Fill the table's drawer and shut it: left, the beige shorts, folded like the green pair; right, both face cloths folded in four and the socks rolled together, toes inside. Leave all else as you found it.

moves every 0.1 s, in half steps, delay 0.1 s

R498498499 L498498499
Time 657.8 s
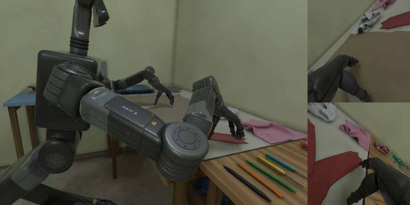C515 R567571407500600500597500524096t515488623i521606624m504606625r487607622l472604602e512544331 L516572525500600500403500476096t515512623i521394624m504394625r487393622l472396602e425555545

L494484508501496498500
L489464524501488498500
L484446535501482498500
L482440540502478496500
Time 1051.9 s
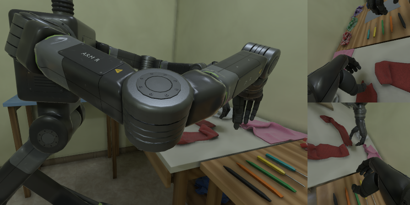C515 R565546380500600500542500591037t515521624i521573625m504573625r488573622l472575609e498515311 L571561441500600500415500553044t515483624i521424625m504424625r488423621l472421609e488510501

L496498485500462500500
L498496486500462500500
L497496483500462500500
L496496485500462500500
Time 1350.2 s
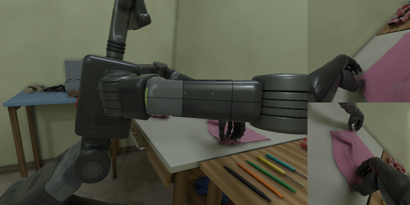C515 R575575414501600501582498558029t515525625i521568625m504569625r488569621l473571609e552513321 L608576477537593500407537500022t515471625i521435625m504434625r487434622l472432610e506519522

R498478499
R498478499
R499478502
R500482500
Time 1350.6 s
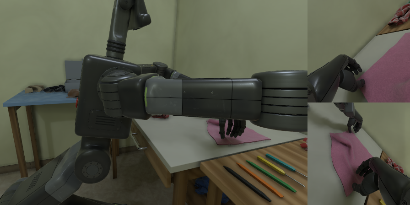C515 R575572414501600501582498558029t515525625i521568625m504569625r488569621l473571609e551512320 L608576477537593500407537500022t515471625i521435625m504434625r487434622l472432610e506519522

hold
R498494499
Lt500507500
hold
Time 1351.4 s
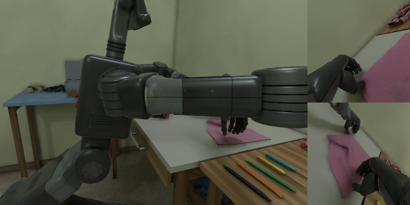C515 R577568414501600501582499557029t515525625i521568625m504569625r488569621l473571609e551511321 L608575477537593500407537500029t515476624i521432625m504432625r487431622l473430610e506519522

R542486510 L497490501t500506501
R543490511501504498500 L497492501t500503501
R545494512501506498500 L497494501500498500500t500500501
R547498513500506500500 L498494499499498506500t500498500
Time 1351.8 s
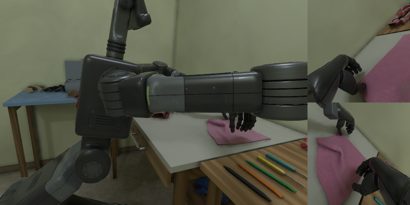C515 R587566417501600501584498554029t515525625i521568625m504569625r488569621l473571609e553509324 L608574478537593500407537500035t515482625i521432625m504432626r487431622l473429610e505518522

R553500513500506500500 L498494499499496513500t500496500
R561502515501508498500 L496496500500496515500t500495500
R563504516501508498500e514504537 L494498499501496516500t500495499
R562506517500506500500e514502542 L492496499500496515500
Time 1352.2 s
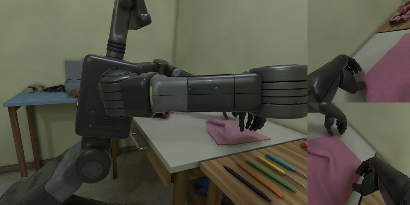C515 R599567420501600501587498550029t515525625i521568625m504569625r488569621l473571609e555510330 L608574478529596501404529497031t515478625i521432625m504432626r487431622l473429610e507515521

R563506516498506499500 L491496500500496515500
R557508515499508497500 L491496500500496515500e508480486
R549510513501508498500 L492498499500496515500e512482483
R538508508501506498500 L495496498500496515500e512486483
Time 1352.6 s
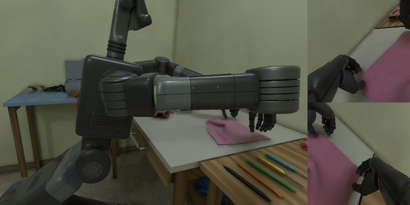C515 R611569424501600500589499546029t515525625i521568625m504569625r488569621l473571609e558511338 L606574478518598501402518494028t515475624i521432625m504432626r487431622l473429610e508511519

R528510506501506498500 L496498500500496513500
R517510506 L496500498501498512500
R509512504 L496502498500498509500
R506510501 L496504498499498508500
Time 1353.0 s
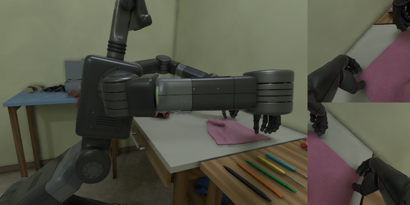C515 R617571425501600501590498543029t515525625i521568625m504569625r488569621l473571609e559513343 L605574477509600501401509492028t515475624i521432625m504432626r487431622l473429610e510509516

R504514500 L498508499499498508500
R502516501 L498510499499498508500
R500514500 L498510499499498506500
R500506500
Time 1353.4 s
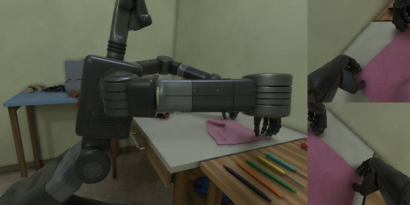C515 R618575425502600501590498543029t515525625i521568625m504569625r488569621l473571609e559515344 L605576477503600500401503490028t515475624i521432625m504432626r487431622l473429610e512510514

hold
hold
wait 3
L500500500
hold
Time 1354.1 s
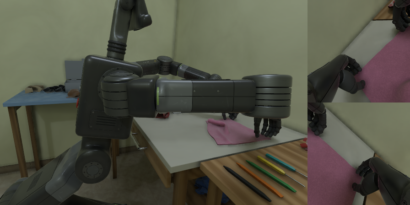C515 R618575425502600501590498543029t515525625i521568625m504569625r488569621l473571609e559516344 L605577477502600500401502490028t515475624i521432625m504432625r487431622l473429610e512510514

hold
L500494500
R500498500 L498490499
L495488498t500499501
R499498502 L490492498
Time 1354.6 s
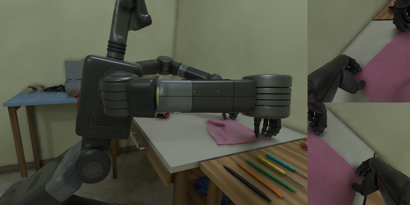C515 R618575425502600501590498543029t515525625i521568625m504569625r488569621l473571609e559516344 L605576478502600500401502490028t515475624i521432625m504432625r487431622l473429610e512510514

R499498502 L488496497
R499498502 L488498497
L492498499t500500499
hold
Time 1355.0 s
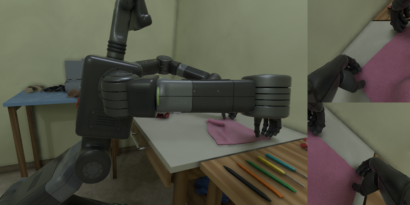C515 R619576426502600501590498543029t515525625i521568625m504569625r488569621l473571609e559516345 L603576477502600500401502490028t515474625i521432625m504432625r487431622l473429610e511510515

L496498498
hold
hold
R498500499 L498502499
R498504499 L498508499
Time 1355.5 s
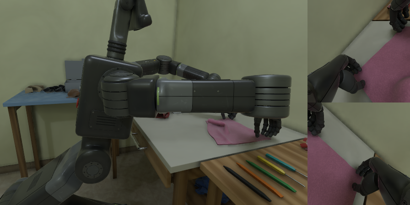C515 R619576426502600501590498543029t515525625i521568625m504569625r488569621l473571609e559516345 L603576477502600500401502490028t515474624i521432625m504432625r487431622l473429610e511510515

R498506499 L498510499
R498506499 L498510499
L498508499
Lt500500501
